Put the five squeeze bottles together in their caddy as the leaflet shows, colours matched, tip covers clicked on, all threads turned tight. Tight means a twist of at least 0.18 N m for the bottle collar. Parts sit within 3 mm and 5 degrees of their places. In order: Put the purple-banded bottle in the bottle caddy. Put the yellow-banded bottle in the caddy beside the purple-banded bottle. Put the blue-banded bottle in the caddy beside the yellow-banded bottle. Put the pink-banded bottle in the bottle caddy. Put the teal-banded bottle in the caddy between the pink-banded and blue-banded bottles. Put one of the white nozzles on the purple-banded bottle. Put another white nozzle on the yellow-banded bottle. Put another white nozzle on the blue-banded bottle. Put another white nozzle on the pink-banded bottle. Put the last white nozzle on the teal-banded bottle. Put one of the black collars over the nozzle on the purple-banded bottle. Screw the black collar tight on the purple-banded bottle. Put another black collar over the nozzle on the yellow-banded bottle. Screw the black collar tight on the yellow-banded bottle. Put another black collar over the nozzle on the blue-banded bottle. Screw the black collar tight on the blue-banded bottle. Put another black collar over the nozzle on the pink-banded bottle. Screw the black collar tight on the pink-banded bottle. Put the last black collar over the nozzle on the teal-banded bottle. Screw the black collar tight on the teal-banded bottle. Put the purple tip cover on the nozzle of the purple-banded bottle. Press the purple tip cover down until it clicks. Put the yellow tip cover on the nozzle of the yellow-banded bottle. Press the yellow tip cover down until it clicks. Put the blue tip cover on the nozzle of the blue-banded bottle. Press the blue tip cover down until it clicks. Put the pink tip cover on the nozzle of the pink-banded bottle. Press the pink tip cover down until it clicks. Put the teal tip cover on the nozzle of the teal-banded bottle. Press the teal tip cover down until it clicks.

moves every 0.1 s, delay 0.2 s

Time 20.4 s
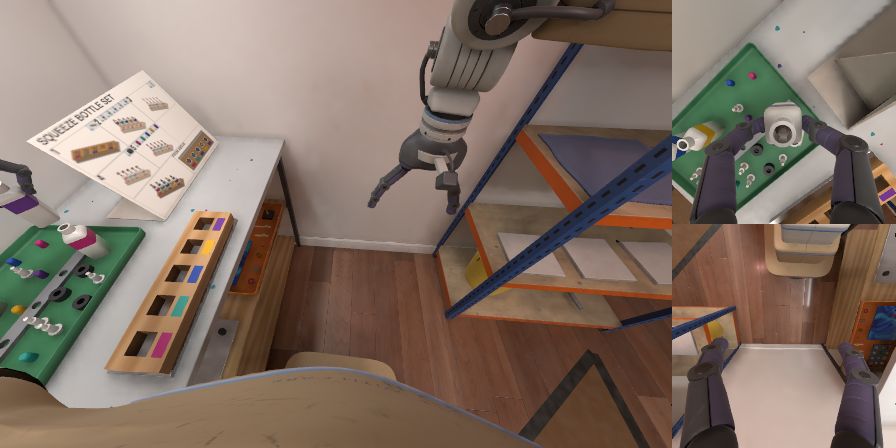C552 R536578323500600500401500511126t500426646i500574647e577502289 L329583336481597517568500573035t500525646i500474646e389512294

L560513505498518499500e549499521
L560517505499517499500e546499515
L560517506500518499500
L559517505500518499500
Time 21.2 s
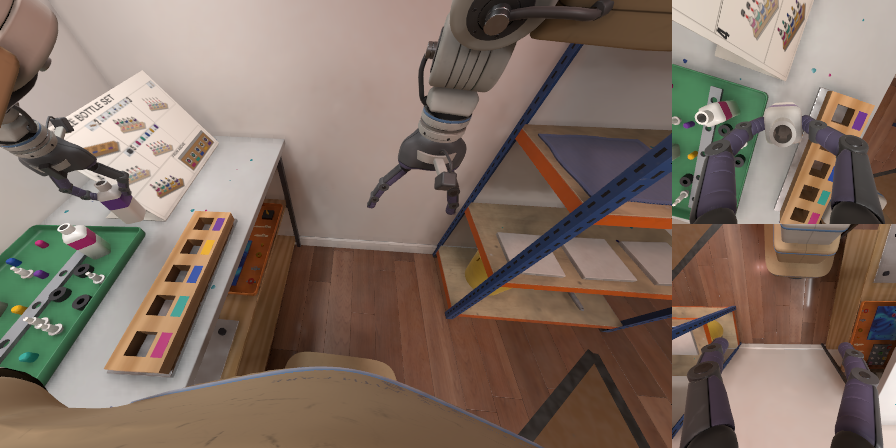C552 R535578323500600500401500511126t500426646i500574647e576502289 L377590342493597523596501528035t500525646i500474646e430507307

L546512504501514500500e526500495
L537509503501511500500
L527507502501508500500
L517504501501505500500
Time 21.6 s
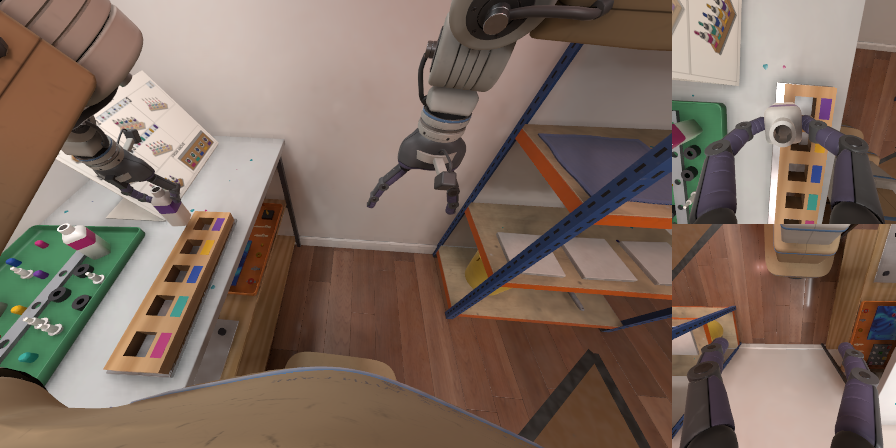C552 R535577323500600500401500511126t500426646i500574647e576502289 L399597345498597525600501504035t500525645i500474646e446509306

L510501500500503499500
L504499499
hold
hold
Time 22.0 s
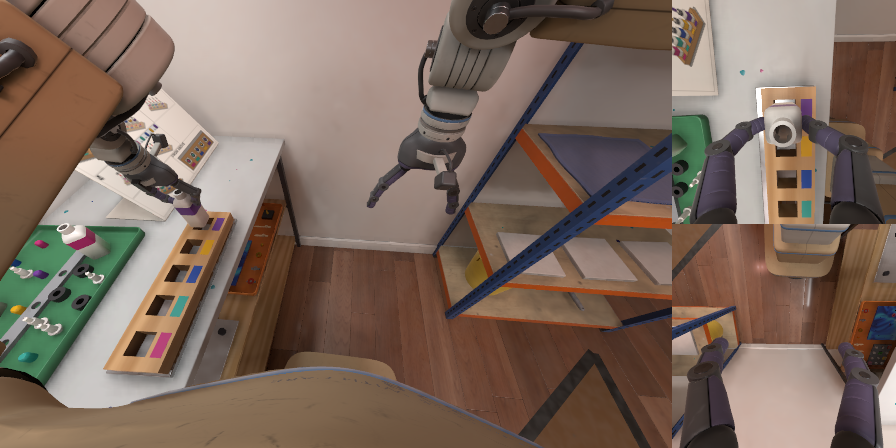C552 R535577323500600500401500511126t500426646i500574647e576502289 L408599346501597526600501495035t500525645i500474646e451510305

L501498499
hold
hold
hold
hold
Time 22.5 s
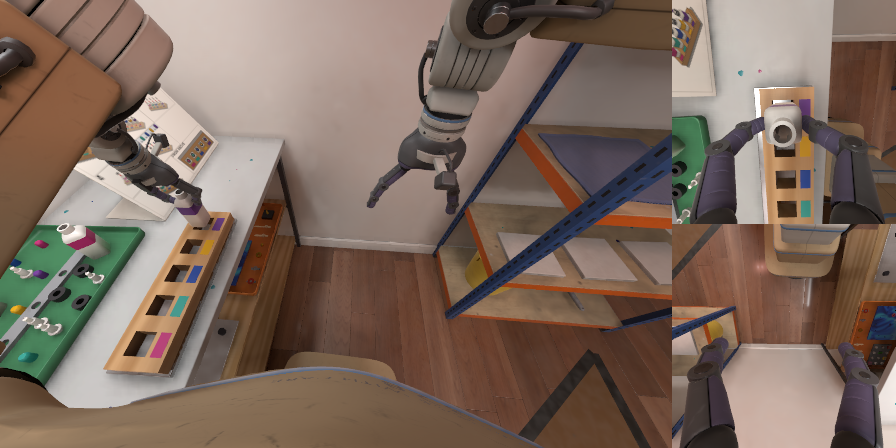C552 R535577323500600500401500511126t500426646i500574647e576502289 L408599346501597526600500495035t500525645i500474646e451510305

hold
L501497497
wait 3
L500504500500500501500
L500510501
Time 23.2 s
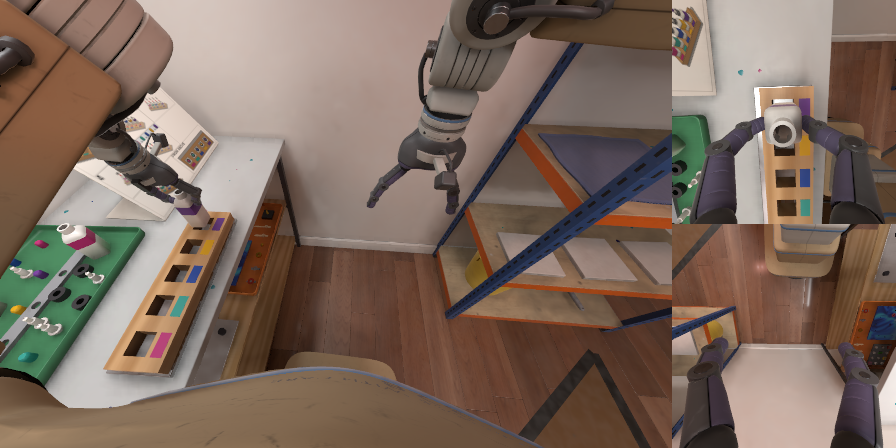C552 R535577323500600500401500511126t500426646i500574647e576502289 L408599345501597526600500495035t500525645i500474646e451510305

L500515501
L500518499
L500517499
L500514499
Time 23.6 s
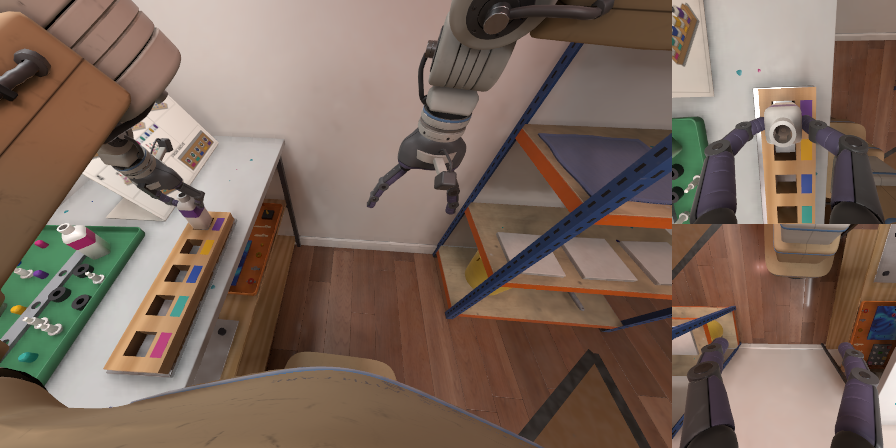C552 R535577323500600500401500511126t500426646i500574647e576502289 L408605346500597526600501495035t500525645i500474646e451514307

L500510498
L501506498
L501502499
hold
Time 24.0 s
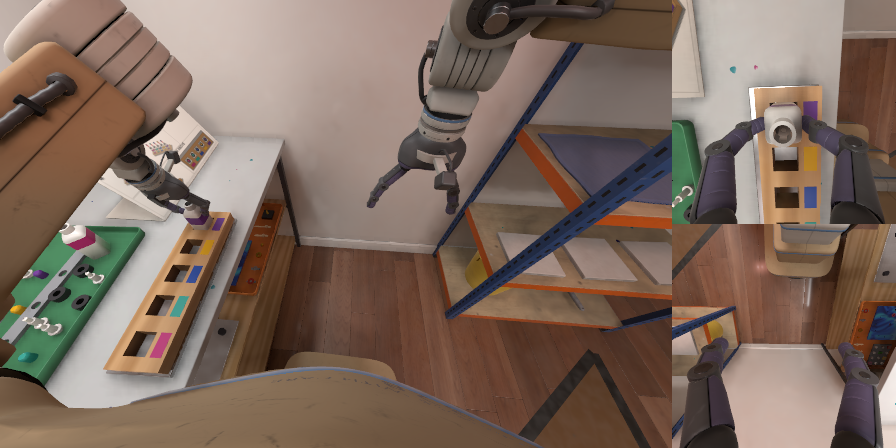C552 R535577323500600500401500511126t500426646i500574647e576502289 L408610346500597526600501495035t500525645i500474646e451518308

hold
L500499499
hold
hold
hold
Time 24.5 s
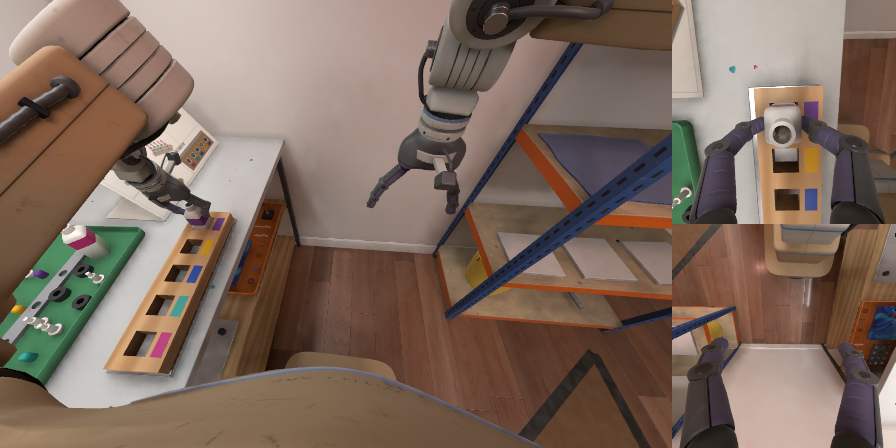C552 R535577323500600500401500510126t500426646i500574647e576502289 L408611346500597526600501495035t500525645i500474646e450518308

hold
L500498499
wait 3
Lt500488497i500519494
Lt500496499i500507499
Lt500501500i500499500
Lt500503500i500497500
hold
hold
L501497498t500505500i500495500
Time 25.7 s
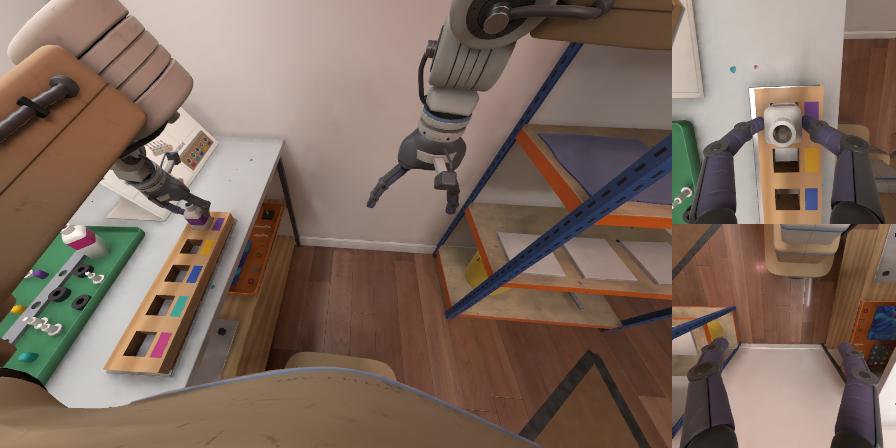C552 R535577323500600500401500511126t500426646i500574647e576502289 L407611346500597526600501495042t500529646i500470646e450518308

L502486498t500507500i500494500
L501472498
L495458495
L487454491499498500500e490467490
L470470482498496500500e475471494
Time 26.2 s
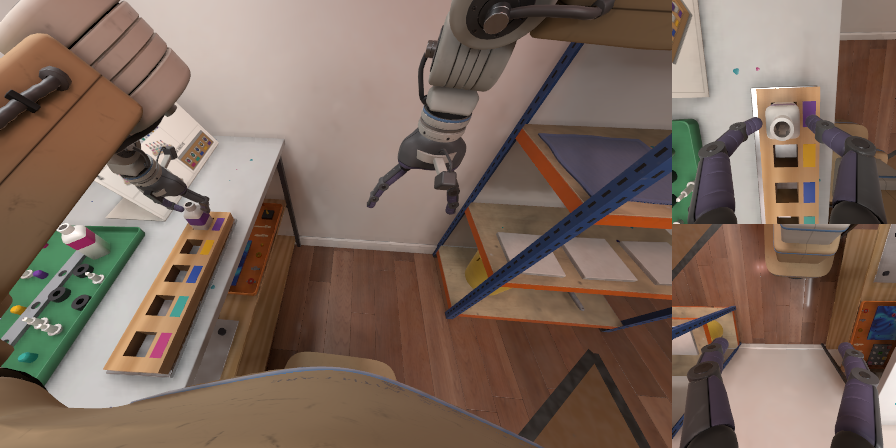C552 R535577323500600500401500511126t500426646i500574647e576502289 L407603346500597526600501495053t500535646i500465646e451512305

L453488474498496500500e462485501
L446499469498496499500e455497505
L445501469498496499500e453500504
L445501468498496500500e451501501
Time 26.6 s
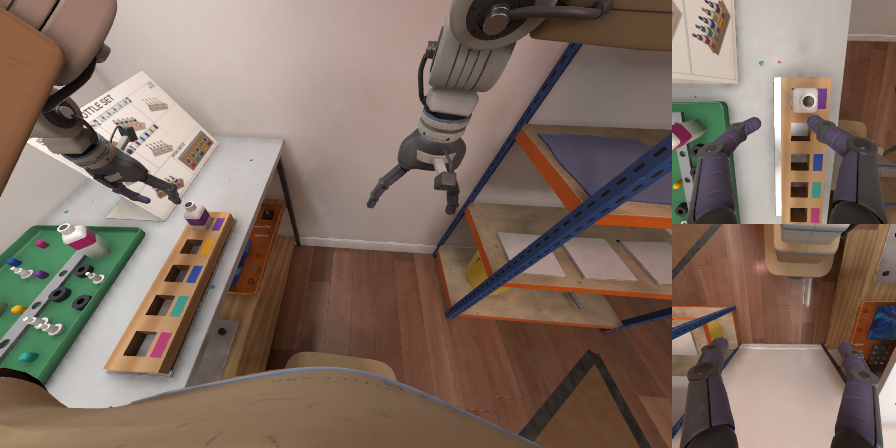C552 R535577323500600500401500510126t500426646i500574647e576502289 L395593339499597524600501500054t500535646i500465646e442504304

L447501469498496500500
L447500469498495500500
L446500469498495500500
L445501468498496500500
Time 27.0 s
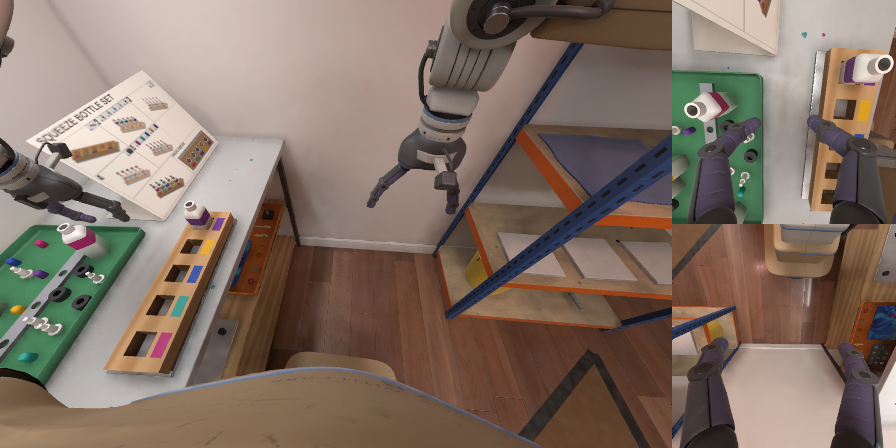C552 R535577323500600500401500511126t500426646i500574647e577502289 L372594326499598522600500506054t500535646i500465646e421503304

L445501468499496501500
L446501469499495501500
L446500469498495501500
L447500470499496500500
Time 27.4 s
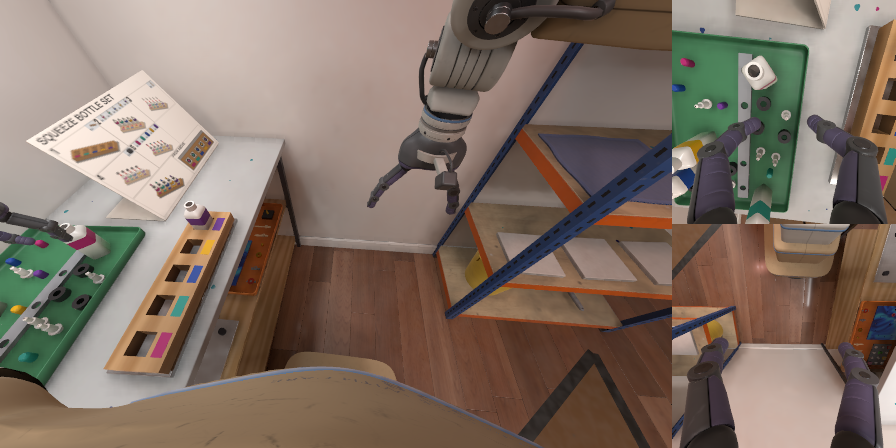C552 R535577323500600500401500511126t500426646i500574647e577502289 L348595313498598519599499512054t500535646i500465646e399506298

L446500468499495500500
L450501470499495501500
L453502473499496501500
L461503478499497501500e467525452
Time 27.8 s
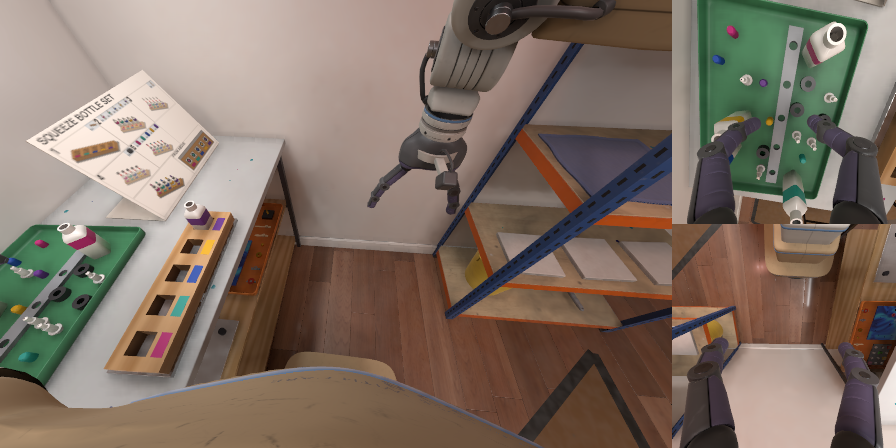C552 R536577323500600500401500510126t500426646i500574647e577502289 L322596298498599516598499520054t500535646i500465646e373513278

L470504483
L482503490500498502500
L490502494
L496500497
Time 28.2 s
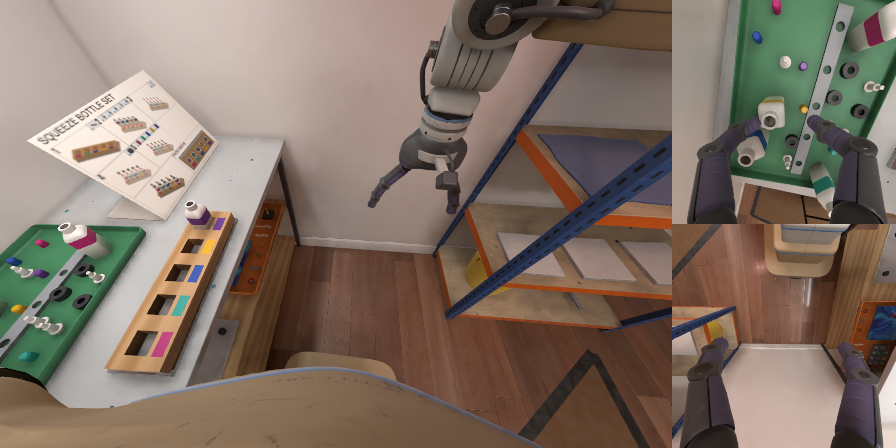C552 R536577323500600500401500510126t500426646i500574647e578502290 L306599290497599514597499524054t500535646i500465646e363523261

L499498498
L500498498500500500500
hold
hold
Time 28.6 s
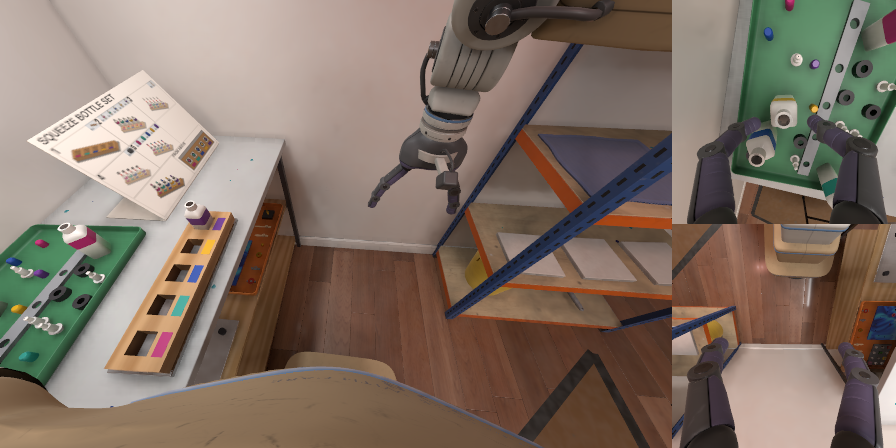C552 R536578323500600500401500511126t500426646i500574647e577502290 L304599289496599514597500525054t500536646i500465646e362525259

hold
hold
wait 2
L504498498
hold
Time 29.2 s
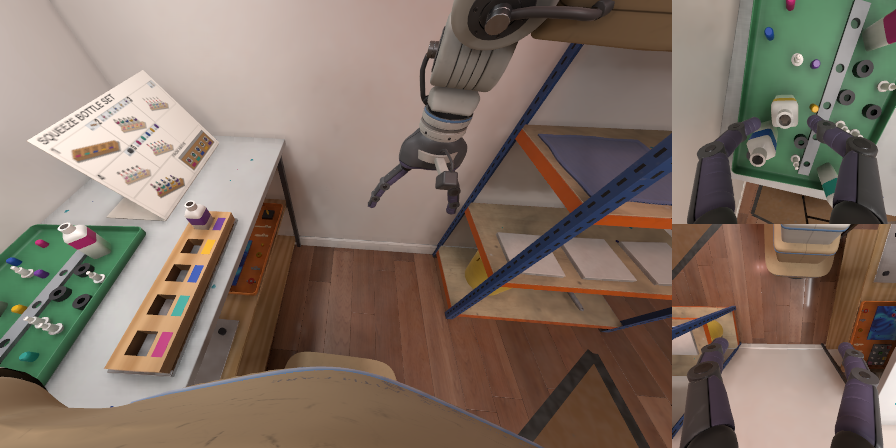C552 R536577323500600500401500511126t500426646i500574647e577502290 L304599289496599514597500525054t500536646i500465646e362526259

hold
hold
L502508496
L502518496500501500500
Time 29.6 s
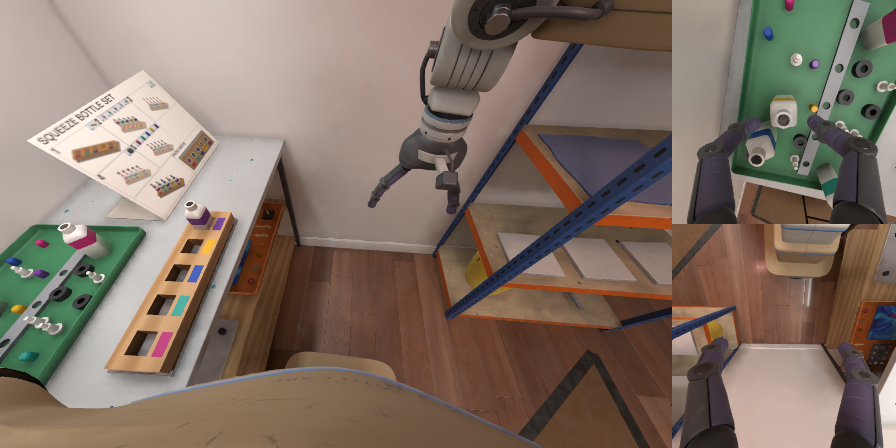C552 R536577323500600500401500511126t500426646i500574647e577502290 L304599289496599514597500525054t500536646i500465646e362525259

L502523497
L502521498t500495500i500505500
L502517498
L502511498i500505500
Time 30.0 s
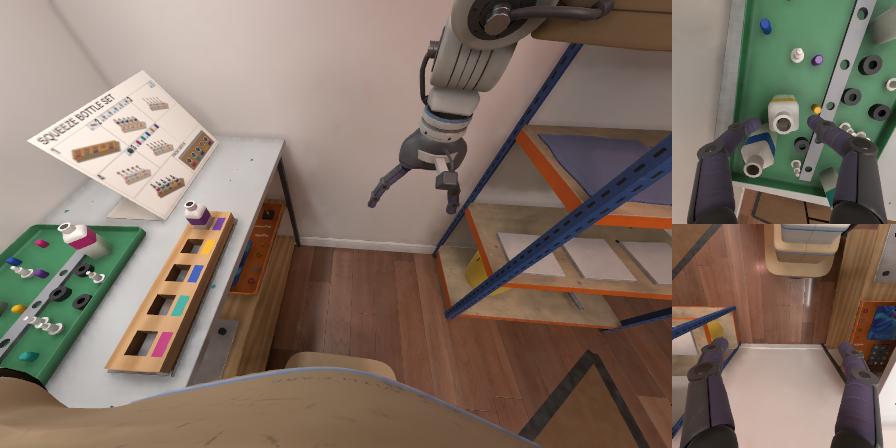C552 R536577323500600500401500511126t500426646i500574647e577502290 L304608288497599513597500524054t500535646i500465646e362530260

L502504498t500496500i500505500
Lt500496500i500505500
Lt500496500i500505500
Lt500499500i500505500
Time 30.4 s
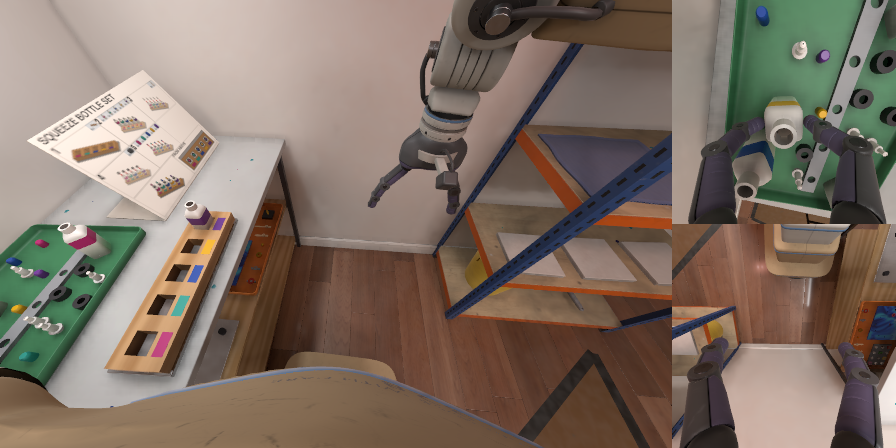C552 R536577323500600500401500511126t500426646i500574647e577502290 L304612288497599513597500524044t500530646i500470647e362531261

Lt500495499i500508498
Lt500488497i500517495
L503496499t500483494i500524491
L505486500i500523492
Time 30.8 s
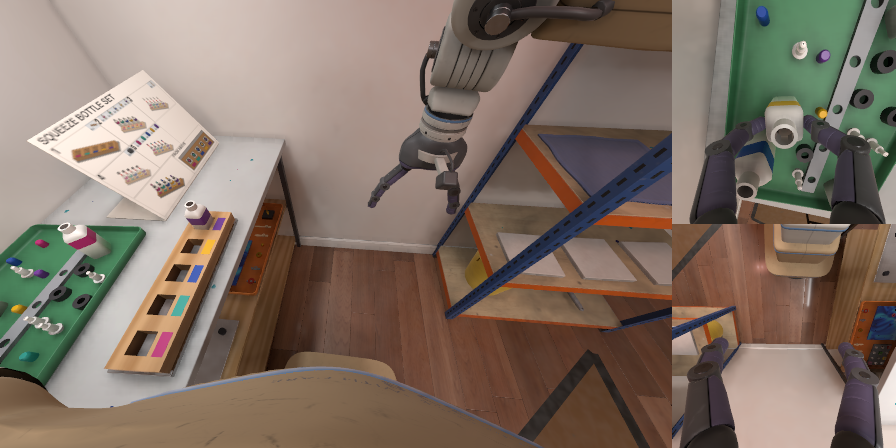C552 R536577323500600500401500511126t500426646i500574647e577502290 L304612288497599514597500524037t500528646i500474646e362531261

L510476502500501500500t500483495i500524492
L527474508500503500500
L544477514500504500500
L554482518499503499500
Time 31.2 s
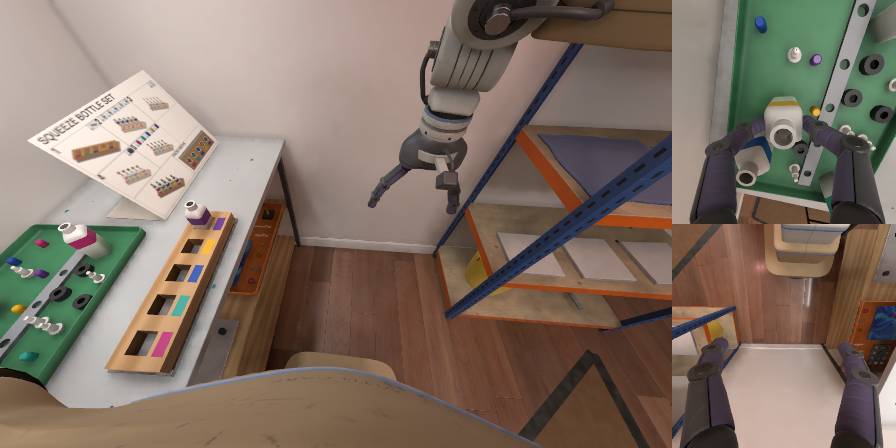C552 R536577323500600500401500511126t500426646i500574647e578502290 L307606290497599514597500522035t500526645i500474646e363527263

L558487519499504499500e545474549
L558490519499505499500e547477540
L558491519499505499500e547484534
L559492519499505499500
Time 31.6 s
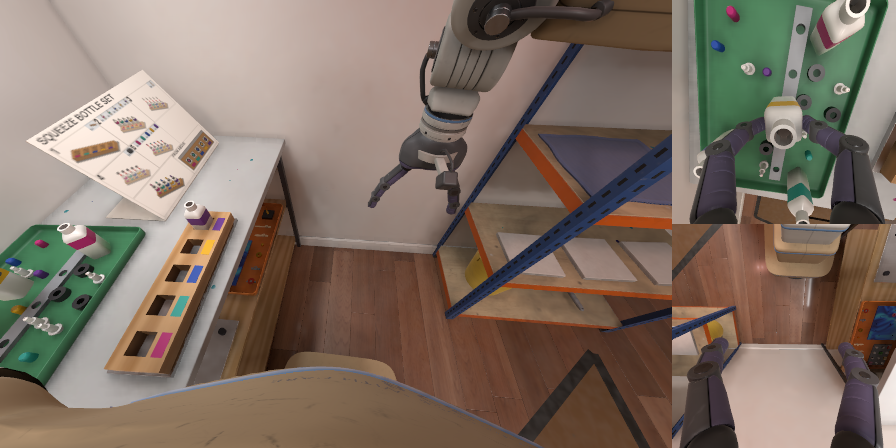C552 R536578323500600500401500511126t500426646i500574647e577502289 L329600298496599514599501517035t500526645i500474646e380513286

L559492520499505499500
L558495520499504498500
L558498520499504498500
L559500519499505499500
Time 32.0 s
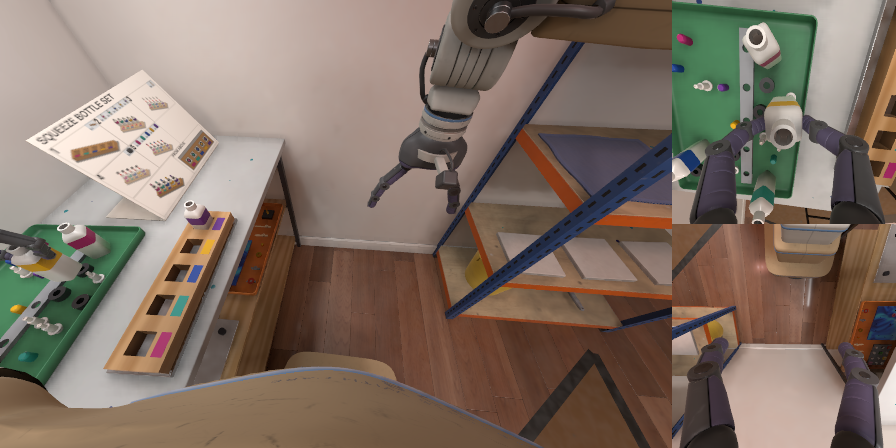C552 R535577323500600500401500511126t500426646i500574647e577502289 L352596307497599514599502510035t500526645i500474646e402507300

L558500519500505499500e551498509
L558500520500504499500e551498504
L556499520499504499500e549500500
L553500518499504499500e547504498
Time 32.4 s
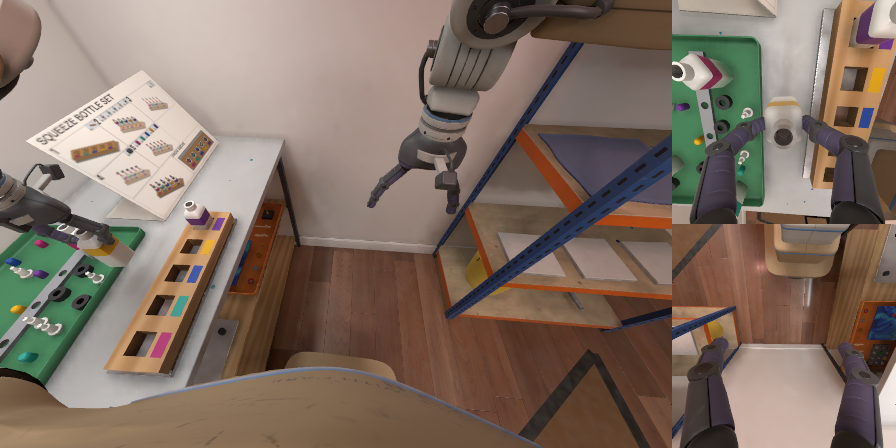C552 R535577323500600500401500511126t500426646i500574647e576502289 L377597316499599514600501504035t500526645i500474646e424506306

L549501516500504499500e541502495
L541502513500504499500e530496492
L531501510500503500500e521495492
L520501506e513499495
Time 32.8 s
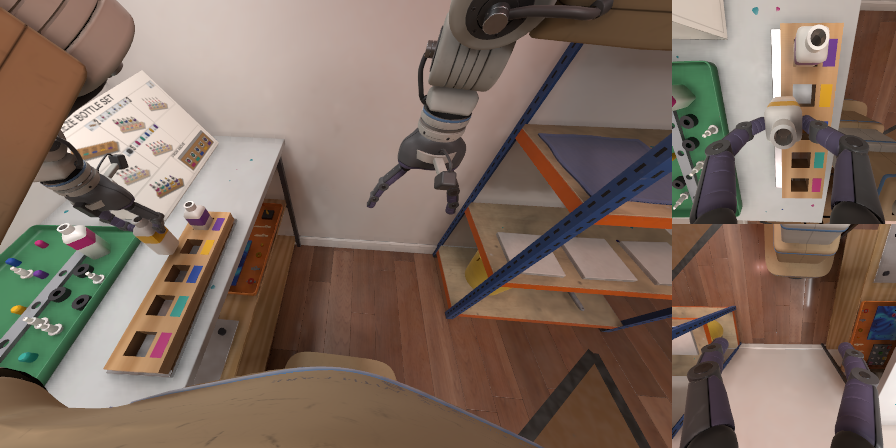C552 R535577323500600500401500511126t500426646i500574647e576502289 L399598324500599513600500498035t500526645i500474646e445506305

L512500504
L506499502
L503499500500501499500
hold
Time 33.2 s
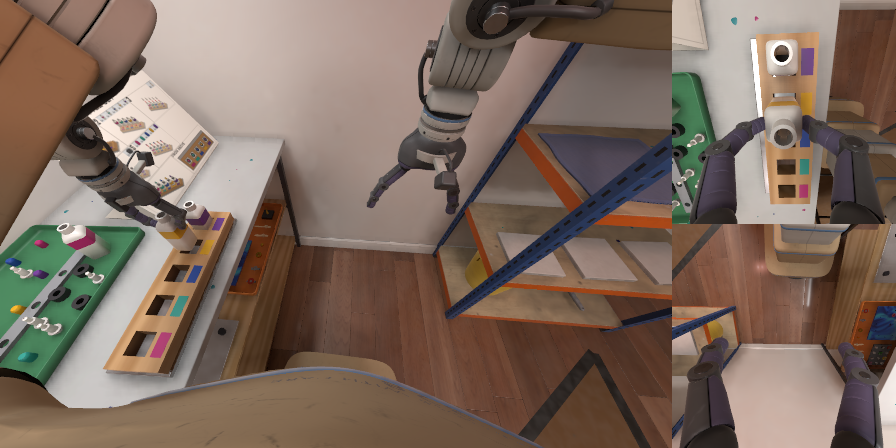C552 R535577323500600500401500510126t500426646i500574647e576502289 L407599328500599512600501496035t500526645i500474646e452505302

hold
hold
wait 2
L499498499
hold
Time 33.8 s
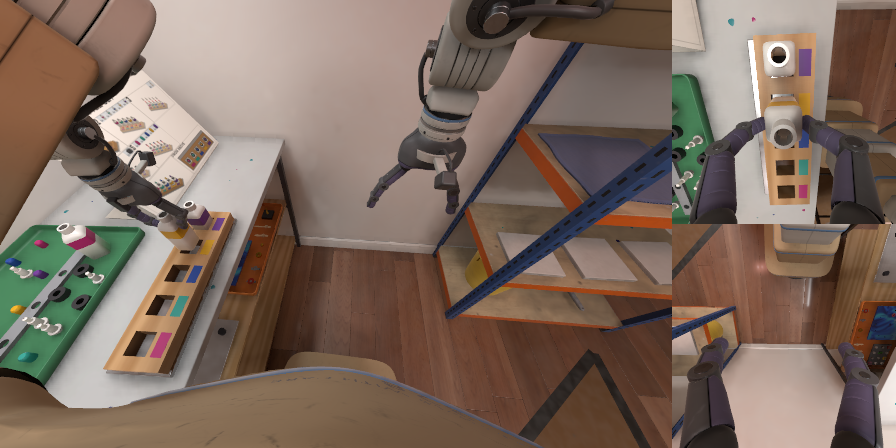C552 R535577323500600500401500511126t500426646i500574647e576502289 L407599328501599512600500495035t500526645i500474646e452505302

hold
hold
L500504498501500501500
L500511498502500501500
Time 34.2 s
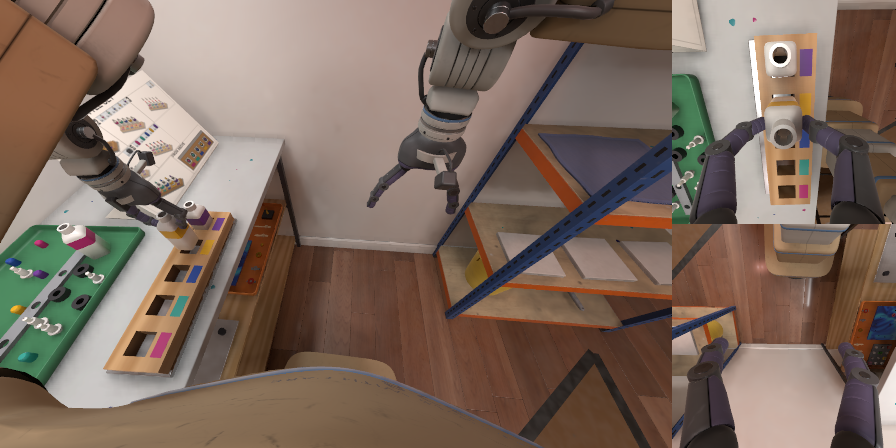C552 R535577323500600500401500511126t500426646i500574647e576502289 L407599328501599512600500495035t500526645i500474646e452505302

L500516498
L500518498
L500517499
L500514499
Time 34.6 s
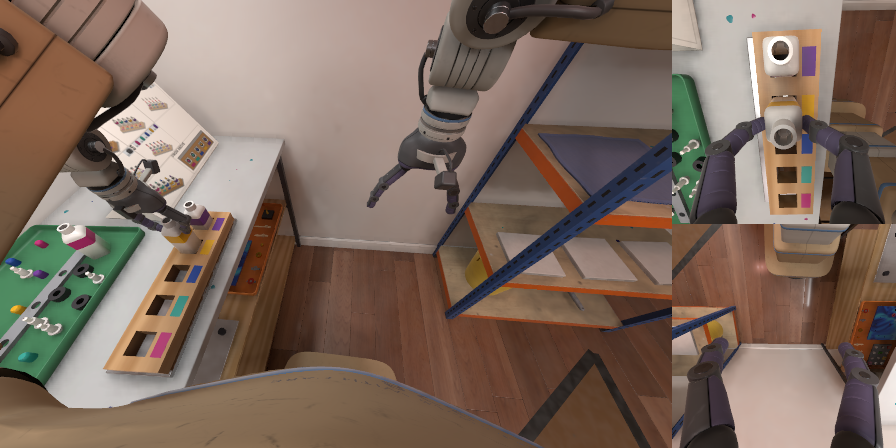C552 R535577323500600500401500511126t500426646i500574647e576502289 L406605327500599514600500495035t500526645i500474646e452508304

L501510499
L501506498
L501502498
L501501498
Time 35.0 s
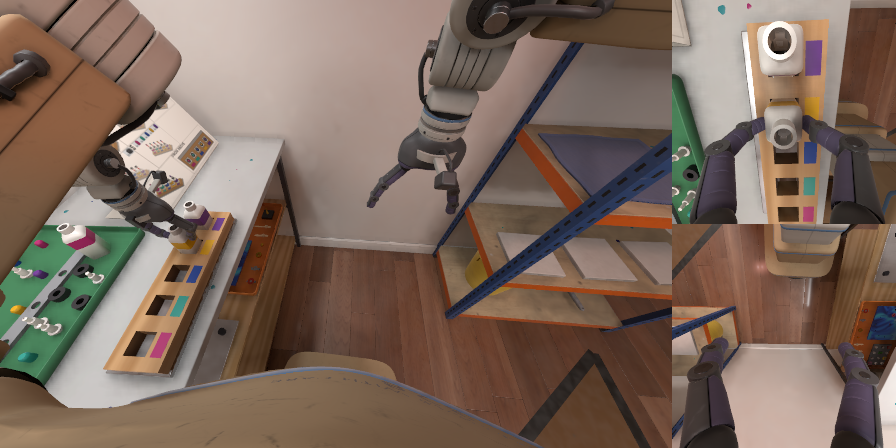C552 R535577323500600500401500511126t500426646i500574647e576502289 L406611327500599514600501495035t500526645i500474646e451513306

hold
hold
L500499499
hold
hold
hold
L500498499
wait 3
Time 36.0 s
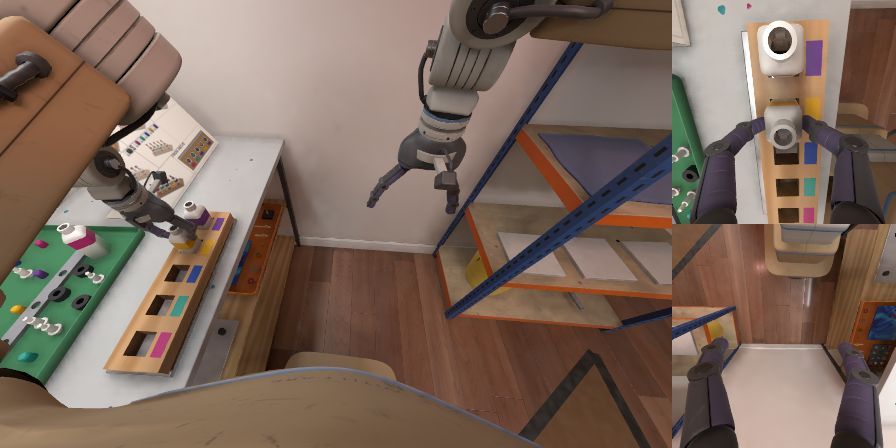C552 R535577323500600500401500510126t500426646i500574647e576502289 L406611328500599514600501495035t500526645i500474646e451513306

Lt500489497i500518495
Lt500497499i500505499
Lt500501500i500499500
Lt500503500i500497500
L501499499
hold
L501496498t500506500i500494500
L501485498i500494500
L500472498501498500500
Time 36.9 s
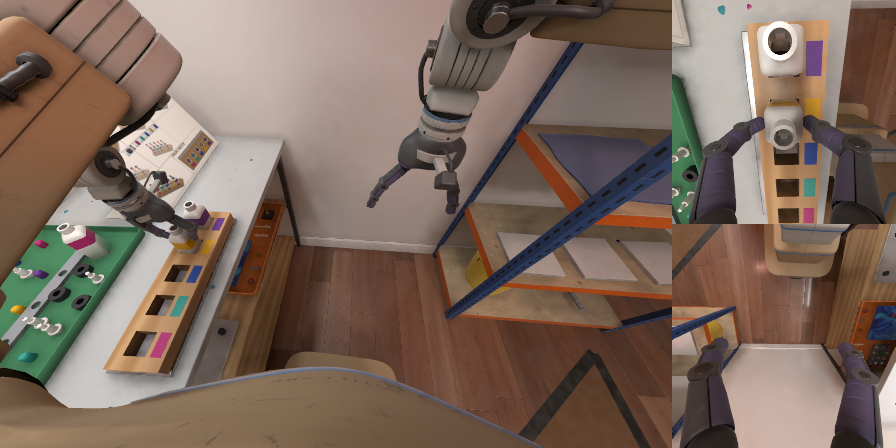C552 R535577323500600500401500511126t500426646i500574647e576502289 L406611328500599514600501495042t500530646i500471646e451513306

L497459496500493500500t500502500i500497500
L491454493499487499500
L473469485498480497500
L456488477498474496500e459487503
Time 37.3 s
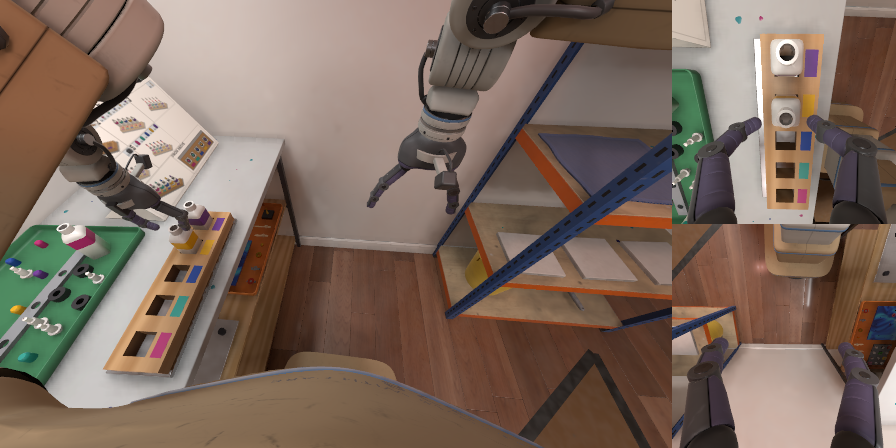C552 R535577323500600500401500511126t500426646i500574647e576502289 L404595326499599514600500505054t500535646i500465646e452503302

L448500473498472496500e451493505
L447503472498472497500
L448502472498472497500
L448502471498472497500
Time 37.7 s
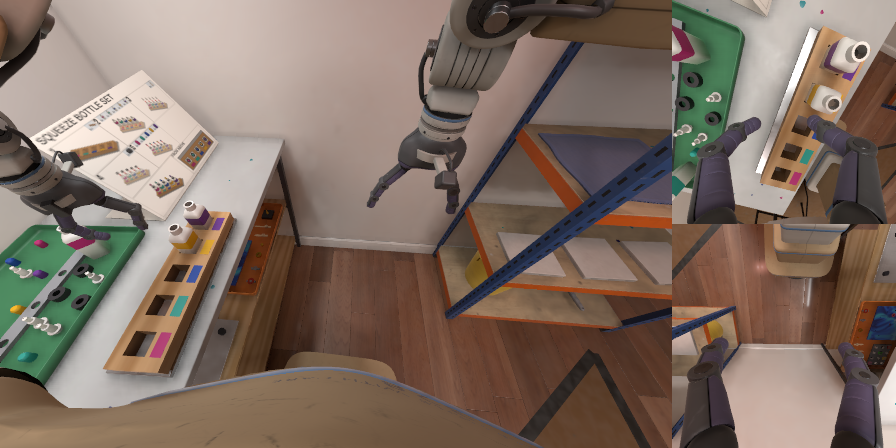C552 R535577323500600500401500510126t500426646i500574647e576502289 L387593317500599512592496539054t500535646i500465646e438499302

L449502472498473498500
L449502472498472499500
L448502472498472499500
L449502472498473499500e451503479
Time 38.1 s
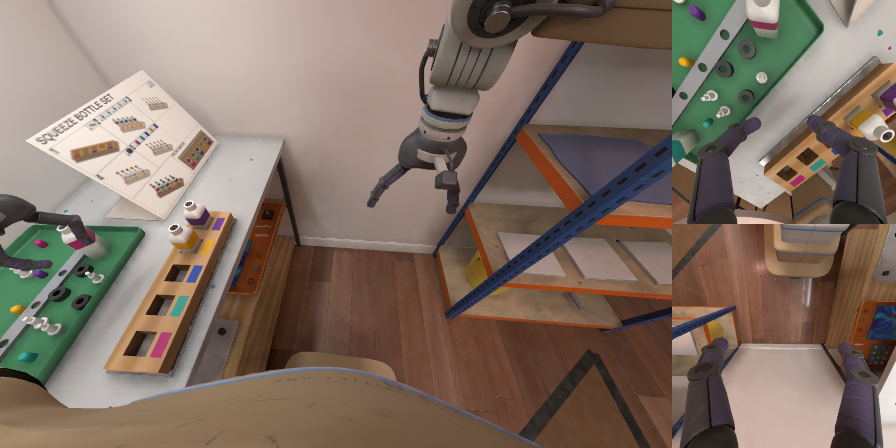C552 R535577323500600500401500511126t500426646i500574647e577502289 L364595306500600509568493573054t500535646i500465646e415500301

L448502472499472499500
L450501473499473499500
L449501472498473499500
L448502472498472500500
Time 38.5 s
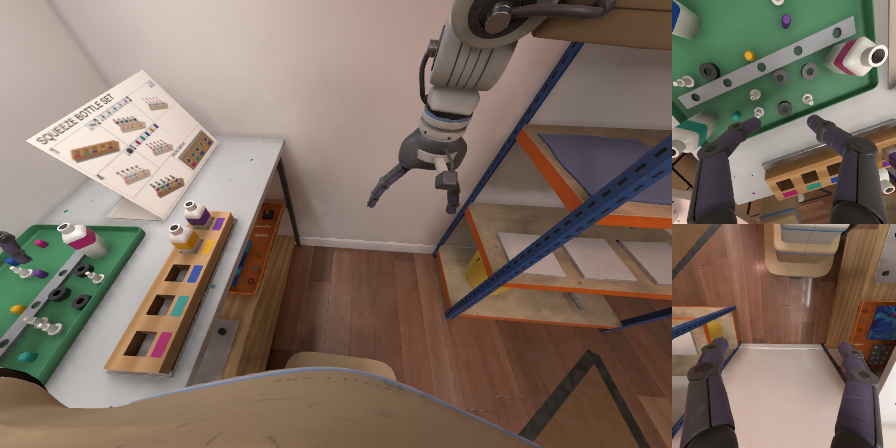C552 R535577323500600500401500510126t500426646i500574647e577502289 L339596293501600506527494596054t500535646i500465646e389502289

L448503472498472500500
L450502474499473500500
L451501475499474501500
L455501476498476501500
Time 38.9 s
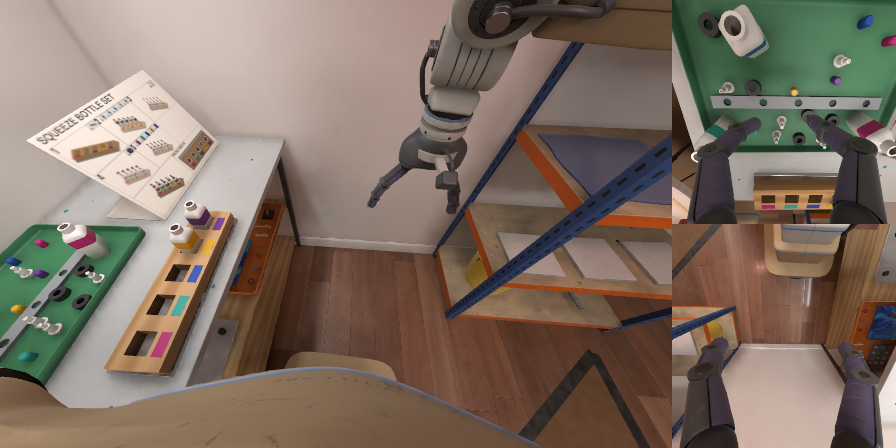C552 R536577323500600500401500510126t500426646i500574647e577502289 L317598281501600503486498599054t500535646i500465646e371509270

L464501481499481501500
L473500485499485502500
L483498490499490502500
L491497494500495501500
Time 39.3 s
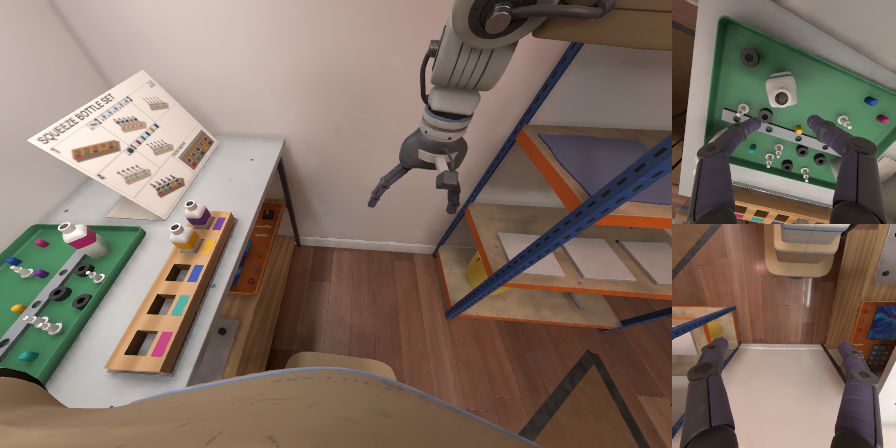C552 R536577323500600500401500510126t500426646i500574647e578502290 L302599273501600501459500591054t500535646i500465646e362521257

L496498497500498501500
L499498498500499501500
hold
hold
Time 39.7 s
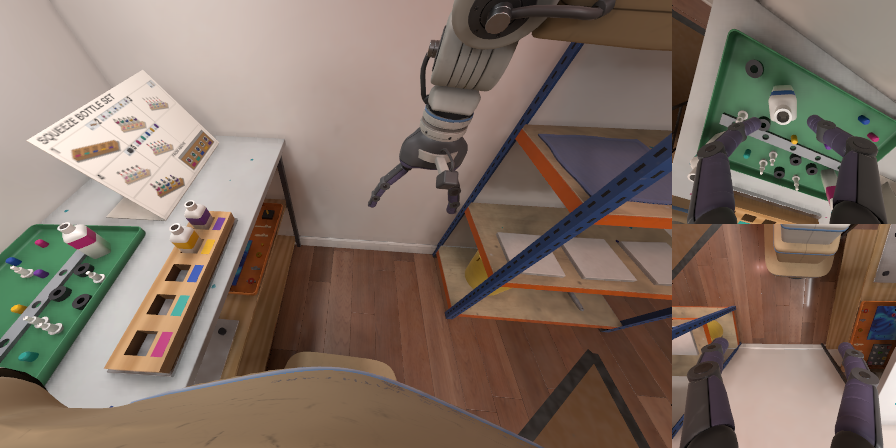C552 R536577323500600500401500511126t500426646i500574647e577502290 L297600271500600500452500588054t500535646i500465646e360529253

hold
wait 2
L504498497
L504497497
L504497498
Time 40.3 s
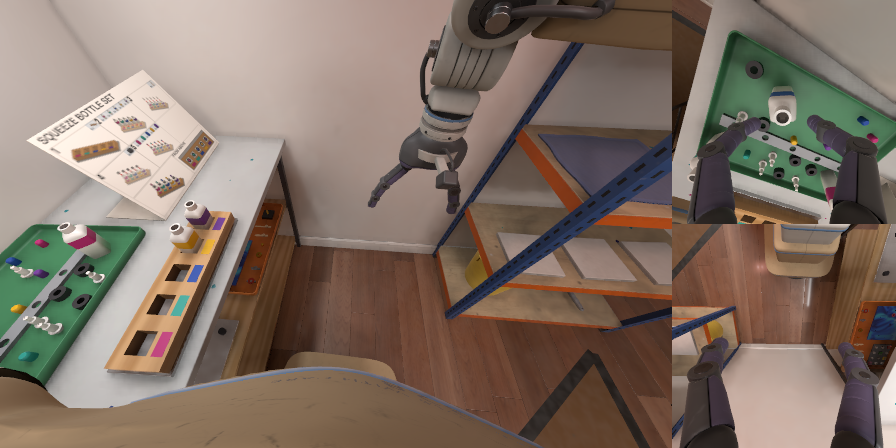C552 R536577323500600500401500511126t500426646i500574647e577502290 L297600271500600500452500588054t500535646i500465646e360528253

hold
hold
hold
L502508498
L501518498
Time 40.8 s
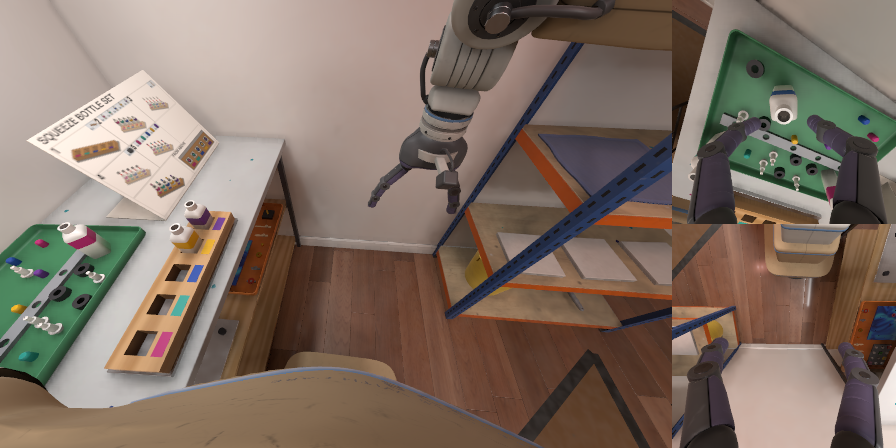C552 R536577323500600500401500511126t500426646i500574647e577502290 L297599271500600500452500588054t500535646i500465646e360527253

L501523498500499500500
L502521498t500496500i500505500
L502517498
L502511498t500495500i500505500
